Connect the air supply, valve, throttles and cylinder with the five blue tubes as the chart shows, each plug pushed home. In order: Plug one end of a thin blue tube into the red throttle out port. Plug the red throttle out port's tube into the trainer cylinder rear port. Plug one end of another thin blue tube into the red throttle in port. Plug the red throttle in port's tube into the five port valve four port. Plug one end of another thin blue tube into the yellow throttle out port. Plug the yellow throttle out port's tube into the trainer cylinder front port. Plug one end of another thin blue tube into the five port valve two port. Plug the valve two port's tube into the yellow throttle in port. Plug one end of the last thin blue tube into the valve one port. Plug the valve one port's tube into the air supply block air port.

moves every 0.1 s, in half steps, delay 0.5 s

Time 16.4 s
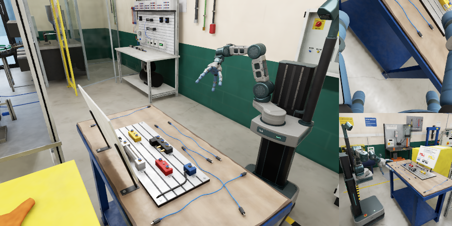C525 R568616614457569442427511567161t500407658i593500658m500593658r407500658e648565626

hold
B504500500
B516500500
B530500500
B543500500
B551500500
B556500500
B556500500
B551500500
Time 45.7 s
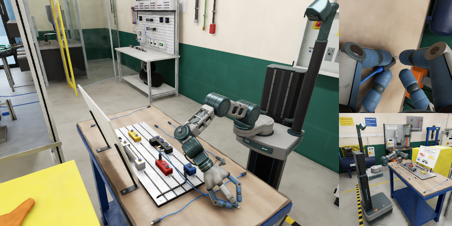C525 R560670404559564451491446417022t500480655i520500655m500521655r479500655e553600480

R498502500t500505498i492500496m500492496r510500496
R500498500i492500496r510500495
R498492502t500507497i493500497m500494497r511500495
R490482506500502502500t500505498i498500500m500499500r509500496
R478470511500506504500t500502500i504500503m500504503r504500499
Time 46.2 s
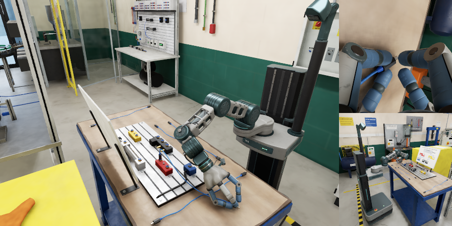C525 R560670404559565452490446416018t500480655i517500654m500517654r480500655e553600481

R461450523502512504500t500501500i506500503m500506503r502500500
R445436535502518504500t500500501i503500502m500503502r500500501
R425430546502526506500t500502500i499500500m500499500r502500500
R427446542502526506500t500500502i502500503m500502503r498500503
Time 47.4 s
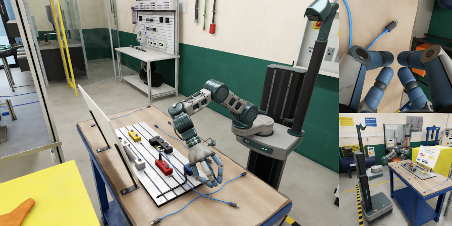C525 R542652414545569442477447419015t500484658i517500657m500518657r483500657e554588493

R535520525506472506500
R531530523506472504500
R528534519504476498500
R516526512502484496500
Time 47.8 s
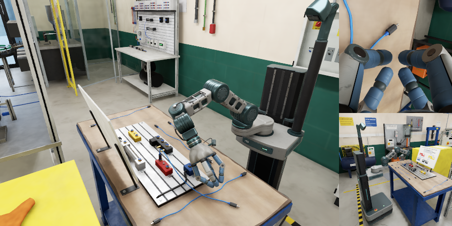C525 R545653416546570445480448417033t500474657i525500657m500525657r475500658e555586494

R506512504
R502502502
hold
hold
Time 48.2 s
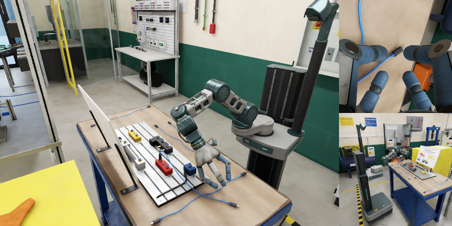C525 R552659421554572457497450413040t500470657i529500658m500530657r471500658e554589492

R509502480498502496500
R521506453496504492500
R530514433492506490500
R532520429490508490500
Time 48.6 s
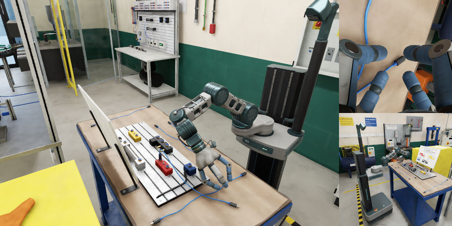C525 R553661422556572459499451413040t500470657i529500658m500530657r470500658e553590491

R525526445492508492500
R517532460t500502500i497500500m500498500r503500500
R507528480t500502499i496500498m500497499r504500498
R500518494t500501500i498500500m500499500r502500500
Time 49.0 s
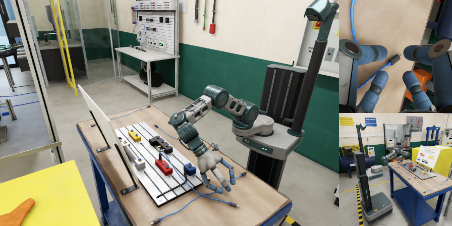C525 R557663411559567454493448415040t500470657i529500658m500530657r470500658e553594486

R498512500500500500500t500501499i498500499m500498499r502500499
R498510502t500503499i494500498m500494498r506500498
R498512502i493500498m500493498r506500498
R496514502t500501500i494500498
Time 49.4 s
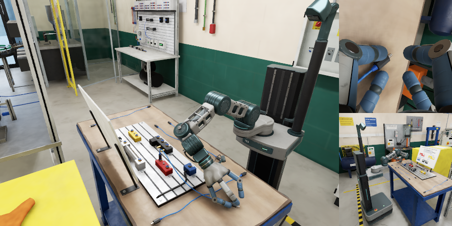C525 R561668404559564451490446416038t500472657i528500657m500528657r472500657e554599481

Rt500500501
Ri498500499m500498499
Rr502500500
Rt500499501i498500500
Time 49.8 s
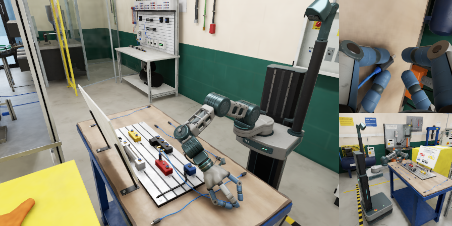C525 R560669404559564451490446416028t500477655i523500656m500524656r478500655e553600481

hold
hold
Rt500500501i498500499m500497499r504500498
R498508500t500503499i493500497m500492497r509500496
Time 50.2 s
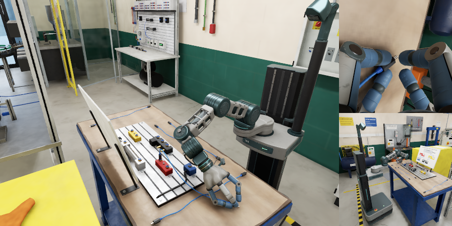C525 R560670404559564451490446416023t500479655i520500654m500521655r480500655e553600481

Rt500504498i492500496m500492496r510500495
Rt500505498i492500496m500492497r511500495
Ri495500498r511500496
Ri498500499
R500506500
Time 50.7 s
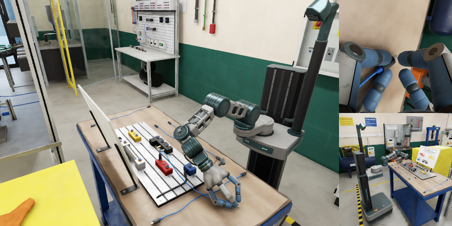C525 R560670404559564451490446416021t500479655i518500654m500519654r480500655e553600481

R500502500
R500498500
R500496500
R498490502t500504498i501500500m500501500r508500496
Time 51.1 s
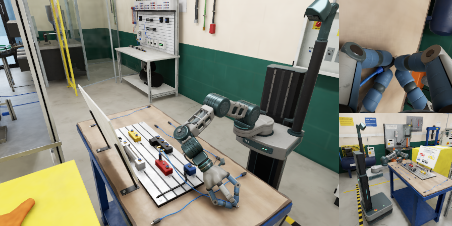C525 R560670404559564451490446416013t500480655i511500651m500512651r481500655e553600481

R490482506500502502500t500501500i505500503m500505503r503500499
R480472511502506502500t500500501i506500503m500507503r502500499
R461452523502514504500t500501500
R443436533502518506500t500503499i502500501m500502501r503500499
